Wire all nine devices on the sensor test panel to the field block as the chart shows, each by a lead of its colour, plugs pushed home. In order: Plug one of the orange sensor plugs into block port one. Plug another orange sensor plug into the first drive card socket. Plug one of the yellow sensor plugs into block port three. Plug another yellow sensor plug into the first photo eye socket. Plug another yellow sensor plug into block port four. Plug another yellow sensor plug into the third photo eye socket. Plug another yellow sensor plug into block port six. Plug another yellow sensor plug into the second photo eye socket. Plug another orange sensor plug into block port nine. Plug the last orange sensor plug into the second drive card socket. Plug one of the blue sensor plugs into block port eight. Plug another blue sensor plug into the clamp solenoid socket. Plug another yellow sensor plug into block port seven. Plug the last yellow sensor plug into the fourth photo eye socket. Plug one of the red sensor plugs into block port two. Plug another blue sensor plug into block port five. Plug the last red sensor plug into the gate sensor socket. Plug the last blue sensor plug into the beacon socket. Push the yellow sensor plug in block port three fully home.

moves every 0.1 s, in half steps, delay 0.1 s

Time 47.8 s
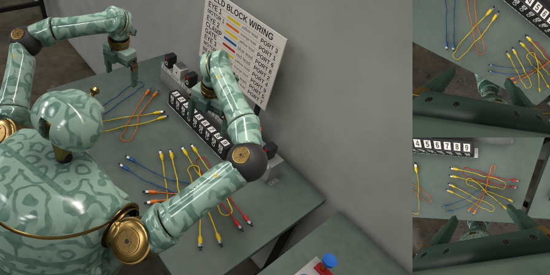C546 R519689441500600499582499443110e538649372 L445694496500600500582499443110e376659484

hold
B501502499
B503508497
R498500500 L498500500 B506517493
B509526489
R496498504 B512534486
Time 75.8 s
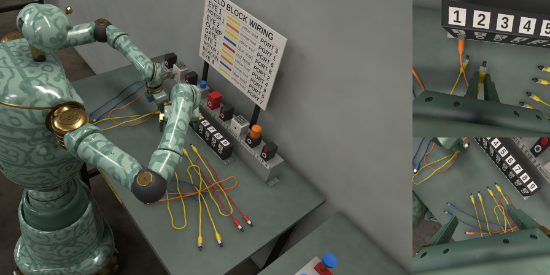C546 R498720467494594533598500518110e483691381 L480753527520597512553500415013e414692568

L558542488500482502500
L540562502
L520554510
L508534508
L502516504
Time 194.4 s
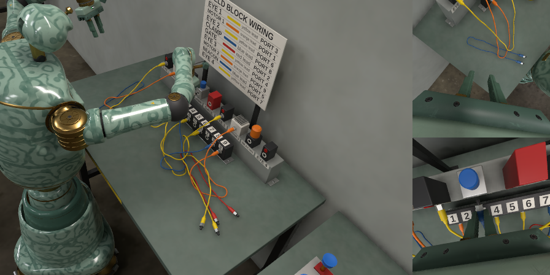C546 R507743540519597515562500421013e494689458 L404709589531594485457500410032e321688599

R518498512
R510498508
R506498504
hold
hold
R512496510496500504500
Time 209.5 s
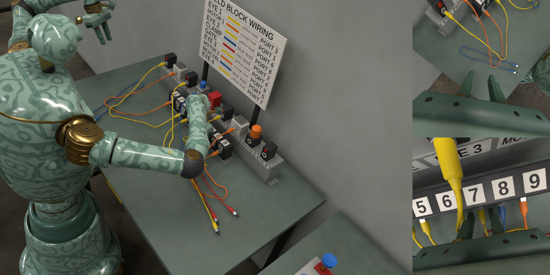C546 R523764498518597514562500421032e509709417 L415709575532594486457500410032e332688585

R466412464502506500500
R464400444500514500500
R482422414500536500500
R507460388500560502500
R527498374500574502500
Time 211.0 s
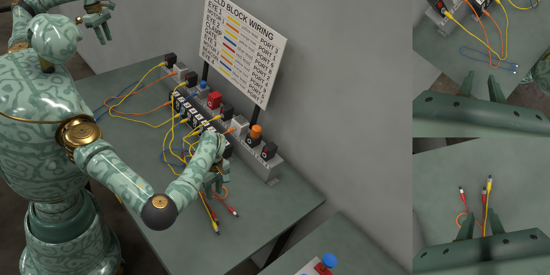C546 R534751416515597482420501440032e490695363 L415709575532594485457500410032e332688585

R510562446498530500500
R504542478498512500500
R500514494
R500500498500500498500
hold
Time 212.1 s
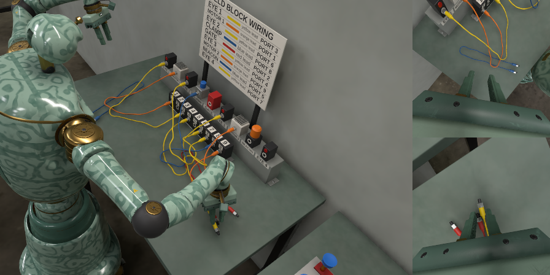C546 R538763402508597478407500463022e486696359 L415709575532594486457500410032e332688585

R504526488
R502526492
R500524498
R500520498
R500514500
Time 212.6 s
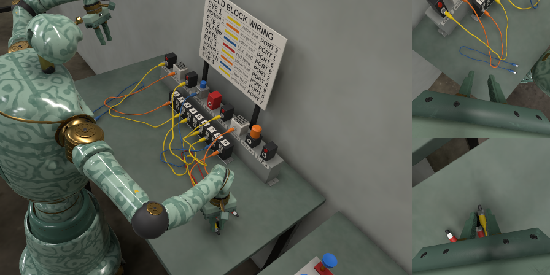C546 R539770399509597478408499462022e486697359 L415709575532594486457500410032e332688585

R498508502
R492506512
R488508520
R490506516
hold
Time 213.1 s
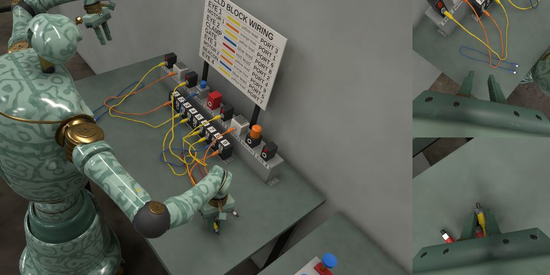C546 R537773401509597478408500462022e487697360 L415709575532594486457500410032e332688585

hold
hold
R498502504500498500478
hold
hold
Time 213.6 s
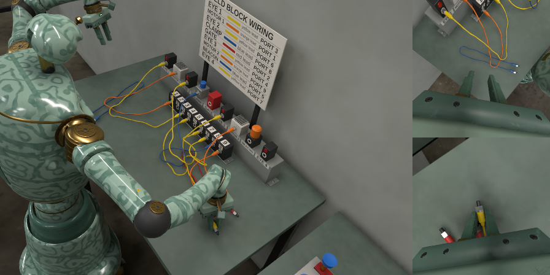C546 R537773402509597477408500461016e487697360 L415709575532594486457500410032e332688585

hold
hold
hold
hold
R500466500
R500424502502498502500
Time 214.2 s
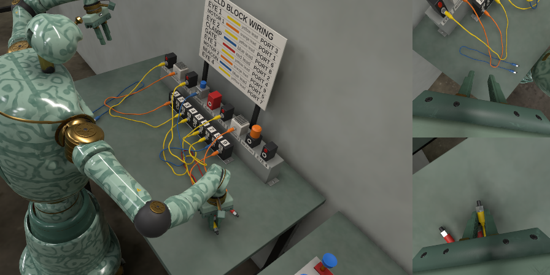C546 R537772402509597477408500461015e487697360 L415709575532594486457500410032e332688585

R504392512502486502500
R512384526500468500500
R524410546500440500500
R532444566500416502500
R536468574500408500500
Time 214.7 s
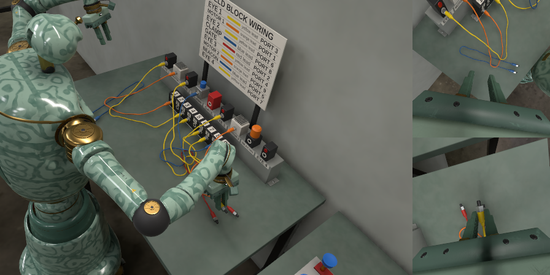C546 R540748410515597483426500433015e487695360 L415709575532594486457500409032e332688585

R534478576502406500500e528494528
R534482574502406500500e526490528
R536480576502404498500
R536482576500406500500
R540484580500408500500
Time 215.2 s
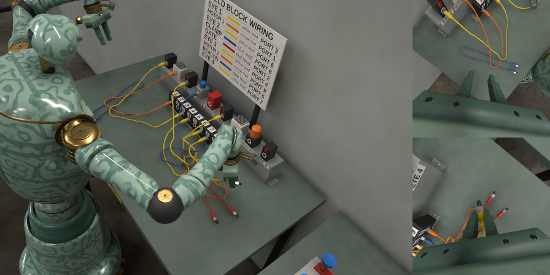C546 R550742430522597501504500400015e495693369 L415709575531594486457500410032e332688585

R558490588502416500500
R574498592502430500500
R576508578500458498500
R566512560500482496500
R540508532
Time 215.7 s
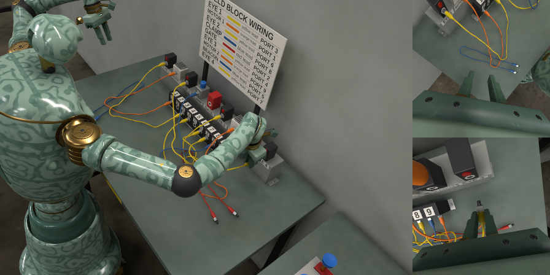C546 R566742452516598513560501420015e506694390 L415709575531594486457500409032e332688585

hold
hold
hold
hold
hold
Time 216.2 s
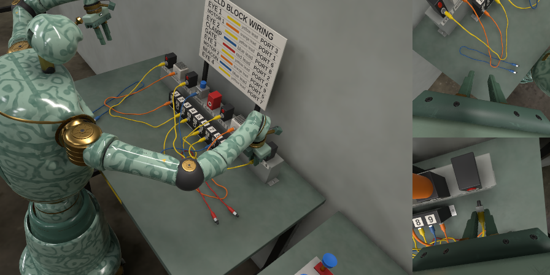C546 R570742455518597514561500420015e508695396 L415709575532594486457500410032e332688585

hold
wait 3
R508498508500498502500
R518498516500496502500
R520498516
R516500512
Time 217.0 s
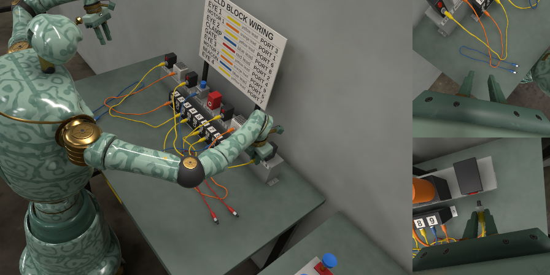C546 R571742457516598514562501421015e509695400 L415709575532594486457500409032e332688585

R516498512
R516498512
R512498510
hold
hold
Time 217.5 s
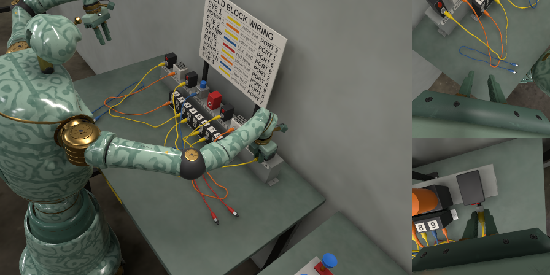C546 R574742459515598513562501421015e510695406 L415709575532594486457501410032e332688585

R498500498
R488500490
R486500490
hold
hold
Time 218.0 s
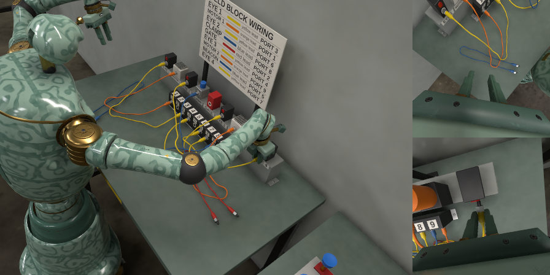C546 R573743458517598514562500421015e509695401 L415709575531594485458500409032e332688585

hold
hold
hold
hold
hold
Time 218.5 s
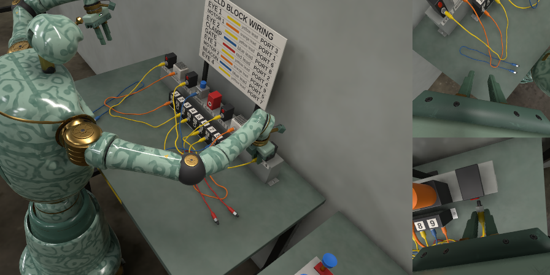C546 R572743458516598514562501421015e509695401 L415709575532594486457500410032e332688585

R488498490490500512500
R478498484480502524500
R484496488484502518500
hold
hold
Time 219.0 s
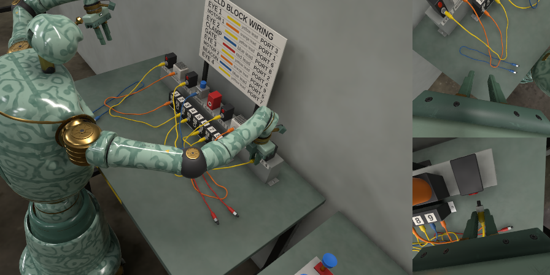C546 R570742455506600505561500421015e510694406 L415709575531594486457500409032e332688585

hold
R498500500
hold
hold
hold
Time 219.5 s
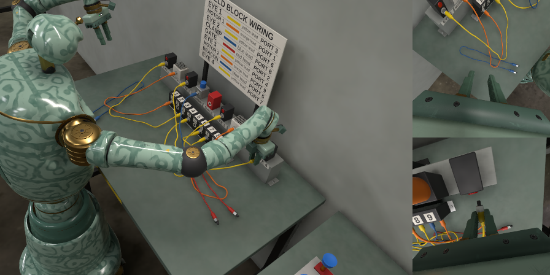C546 R569743455506600504561500421015e510694407 L415709575532594486457500410032e332688585

hold
R512500508500500502500
R522500514498500502500
R518500516
R512500510
R514498510
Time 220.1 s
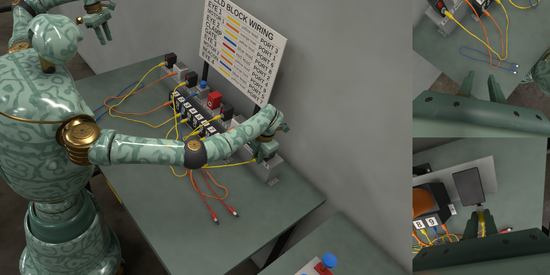C546 R573743458504600503561500421015e511693414 L415709575531594486457500409032e332688585

R518498512
R512498510500500500500
hold
R512500508
hold
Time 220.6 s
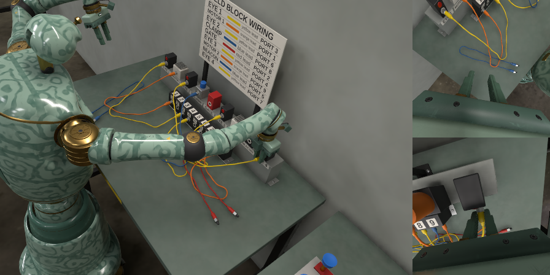C546 R574743458502600502561500421015e510693421 L415709575532594486457501410032e332688585

R512500510
hold
R510500508
R500500500
R490500492
R488500490
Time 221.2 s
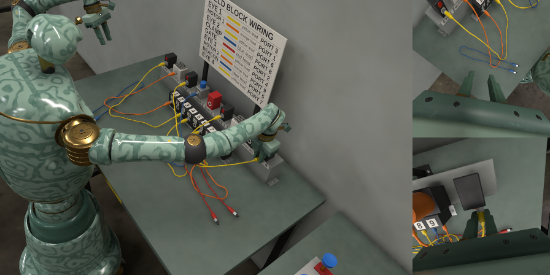C546 R574743458504600503561500421015e511693419 L415709575532594486458500409032e332688585

hold
R496498498
hold
hold
hold
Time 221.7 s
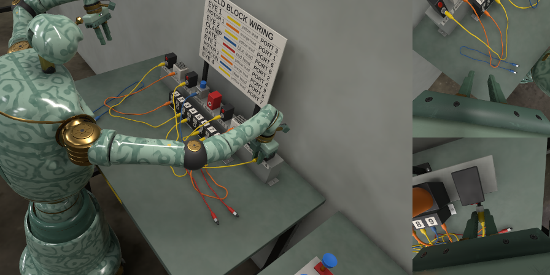C546 R573743457504600503561500421015e511694414 L415709575532594486457500409032e332688585

hold
hold
R500496500500498500500
R500494502
R502494504
R506498506502500498500
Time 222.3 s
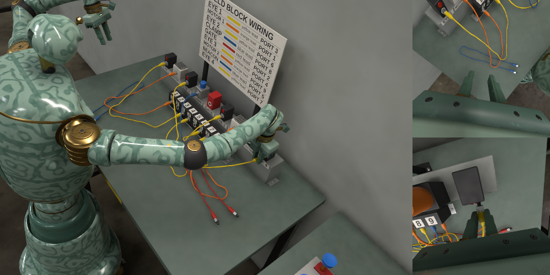C546 R573742457504600503562500421015e511693414 L415709575532594486457500410032e332688585

R512498508
R516500512
R512498510
hold
hold
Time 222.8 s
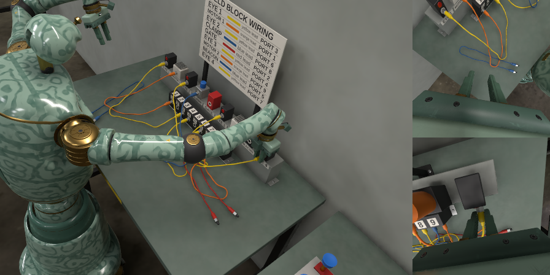C546 R574742458503600503562500421015e510693420 L414709575532594486457501410032e332688585

R512500508502500496500
hold
hold
R498500500
R488500492e500496442
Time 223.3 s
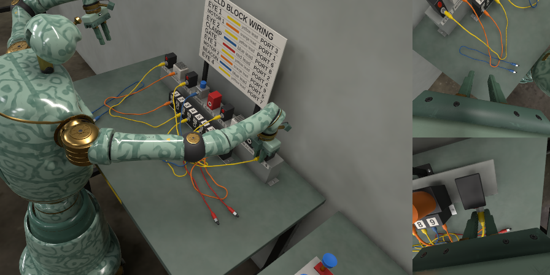C546 R574742458503600502562500422015e511693420 L414709575532594486457501410032e332688585

R486500490
hold
hold
hold
hold
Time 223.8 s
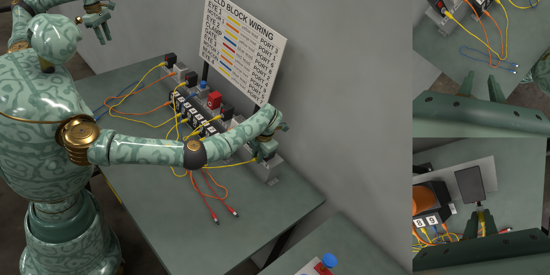C546 R572742458505600504562500422015e511693413 L415709575532594486458500409032e332688585

hold
R498498498
hold
hold
R498502498
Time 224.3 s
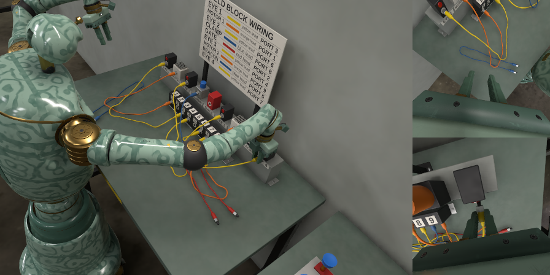C546 R572742457505600504562500422015e511693412 L415709575532594486457500410032e332688585

R496504496
R500504498
R506504502500502502500
R508502506
R508500508
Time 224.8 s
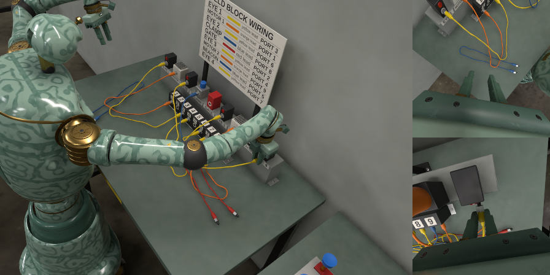C546 R573744457504600504561501421015e511693413 L415709575532594486457500410032e332688585

R512498510
R516498512
R514498510500500498500
hold
hold
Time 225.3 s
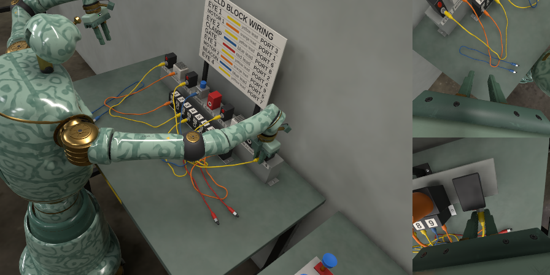C546 R574744458502600502562500421015e510693421 L414709575532594486457501410032e332688585

hold
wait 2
Re500514500
Re500524502
R514500512e498524506
Re496522508
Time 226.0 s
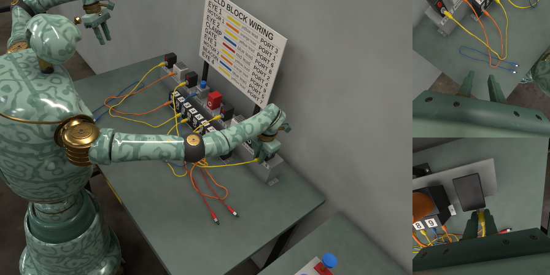C546 R574743458502600502562500422015e510696422 L414709575532594486457501410032e332688585

Re496524510
Re496526512
Re496524512
Re496522514
Re494520516
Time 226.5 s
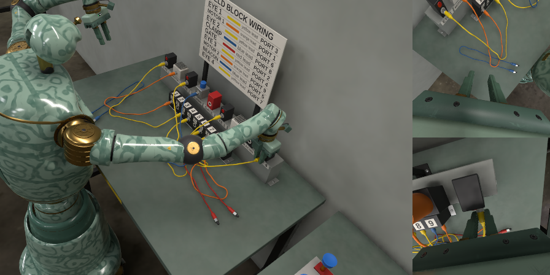C546 R574743458502600502562500421015e510701425 L414709575532594486457501410032e332688585

Re494520520
Re492520522
Re492518522
R512500514e492512522
Re492510524
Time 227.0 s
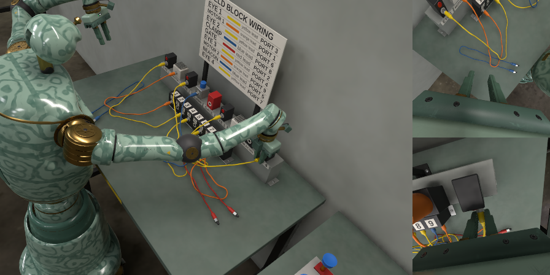C546 R574743458502600502562500421015e509706431 L414709575532594486457501410032e332688585

R512500514504500494500e492512524
Re492512524
Re492506524
Re492502526
Re492500524
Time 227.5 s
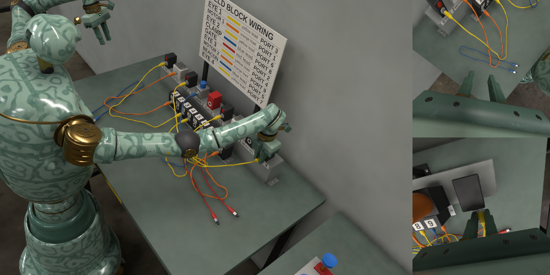C546 R574743458503600501562499421015e507707437 L414709575532594486457501410032e332688585

Re494500524
Re494498524
Re494494522
Re492492522
R510500512e494494524
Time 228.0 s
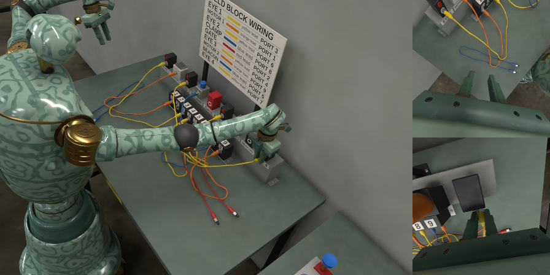C546 R574743458503600501562499421015e505706443 L415709575532594486457501410032e332688585

R494498502506500494500e480528538
R470498484508502492500
R446498462496504508500
R430492448474504536500
R428488448460502554500e510428506
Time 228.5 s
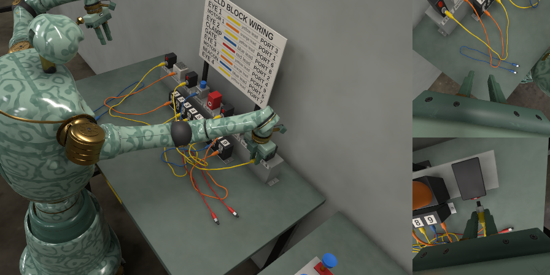C546 R569744456504600503561500421015e499713454 L415709576531594485458500409032e332688585

R426486452458500556500e508428504
R424482458460500552500e504440504
R440466460466500542500e510436494
R468444464478500530500e516426472
R486450476496500506500e500448506
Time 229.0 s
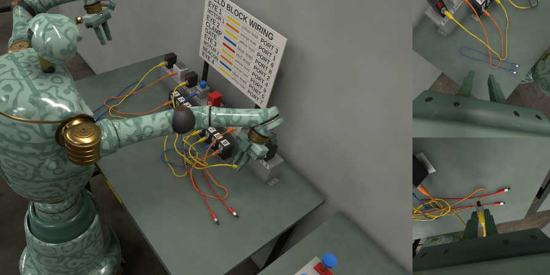C546 R551739443460587470560500420015e501697454 L415709575532594485457500410032e332688585

R494474488514500482500e468488554
R494494496524500464500e450520578
R498498498534500452500
R510504504538498446500
R536520522536498448500
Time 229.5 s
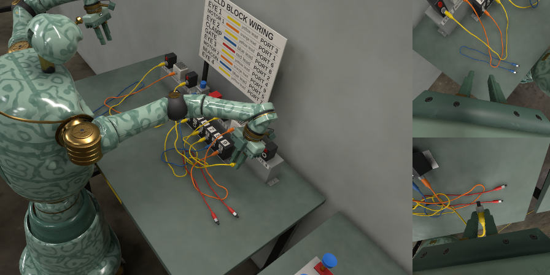C546 R549733440477596484560501420015e493694466 L415709576531594485457500410032e332688585

R560534542528500460500
R576538554516500478500e512530482
R576534556508500490500
R564528546
R544518532
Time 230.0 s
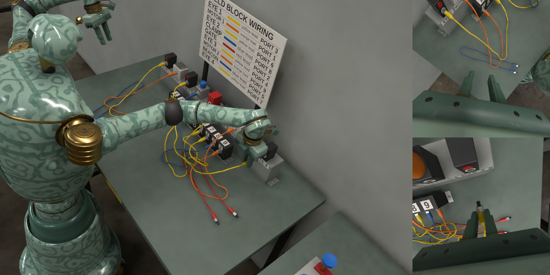C546 R564741451506600504561500421015e493702466 L415709575532594486457500409032e332688585

R520508516
hold
hold
hold
hold
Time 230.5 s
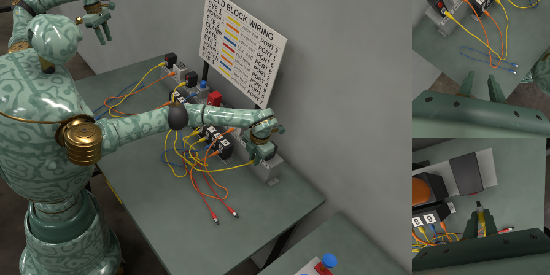C546 R570743456507600506561500421015e496702462 L415709575532594486457500410032e332688585

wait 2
R500498500502500498500
R502496500510500488500
R502496498516500480500
R500496498510500484500
hold
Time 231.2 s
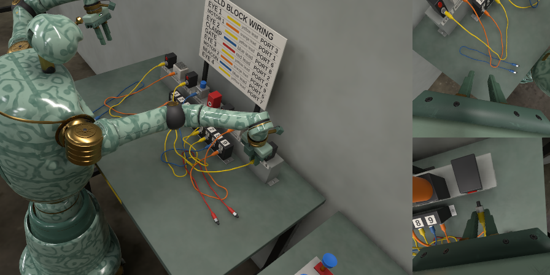C546 R570743455517598513561500420015e493704464 L415709575531594486457500410032e332688585

hold
hold
R498498498
hold
hold
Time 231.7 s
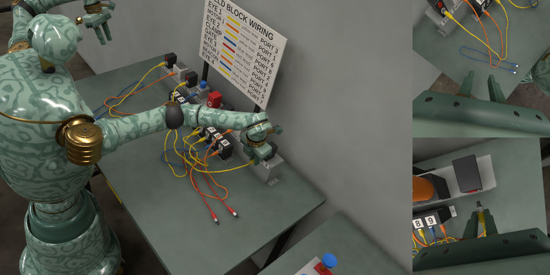C546 R570743456518598513561500420015e493705465 L415709575532594486457500410032e332688585

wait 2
R508498506500498500500
R514498514
R516498514
R516498512
R518498512
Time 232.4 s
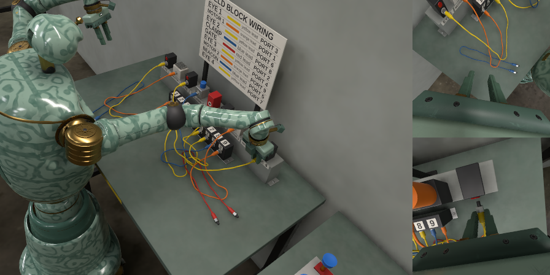C546 R573743458517598513561500421015e494704464 L415709575532594486457500410032e332688585

R518498512
R512500508502500498500
hold
R504500504502500498500
hold
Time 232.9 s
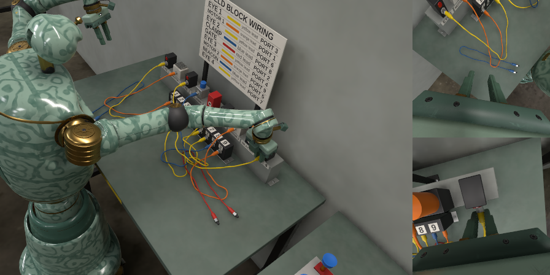C546 R575743460517598513562500421015e496702461 L415709575532594486457500410032e332688585

hold
R512498510498500504500
R518498514496500506500
R518502514506500494500
R512504510514500482500
R506502506508502486500
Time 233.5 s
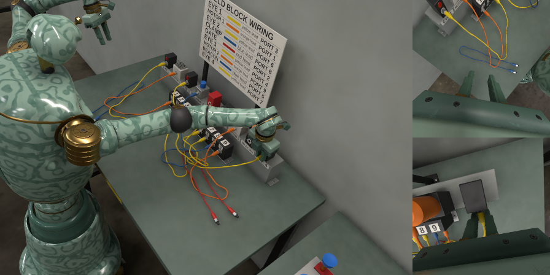C546 R576742460513599510562500421015e498701458 L415709575532594486457501410032e332688585

R502500502500502500500
R500500500498500504500
hold
hold
R502500502500500500517
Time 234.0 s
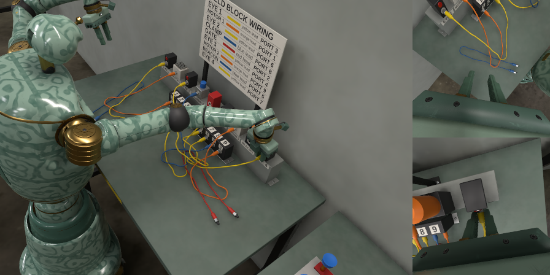C546 R576743461517598514561500421015e497702461 L415709575532594486457500409032e332688585

hold
hold
hold
R484492490
R462478472500502500500
